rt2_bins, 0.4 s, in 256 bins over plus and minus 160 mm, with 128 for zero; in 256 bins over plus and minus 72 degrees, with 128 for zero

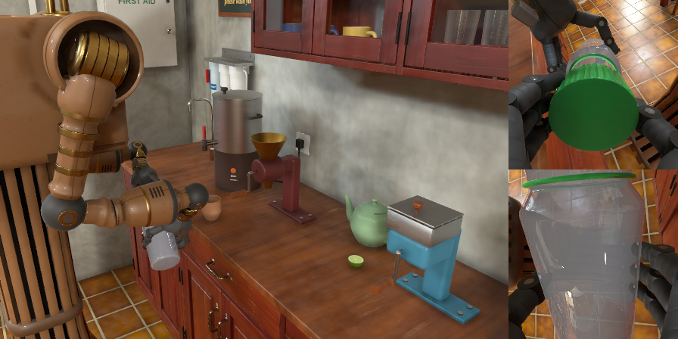R 233 -96 23, -27 53 -80, 95 2 -31, 80, tips 0 -52 145, 23 46 146, 0 45 146, -23 45 146. L 252 37 101, -15 -85 -50, -87 35 -34, 69, tips 0 44 145, 23 -36 147, 0 -43 147, -23 -37 147. Camera -176 -1209 704, 52 77 -36, 83 -56 1

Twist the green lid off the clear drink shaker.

0 143 95 142 141 122 124 124 128 128 128 128 128 128 128 128 128 128 128 128 130 136 132 128 128 128 145 128 128 128 128 128 128 128 128 128 128 128 128
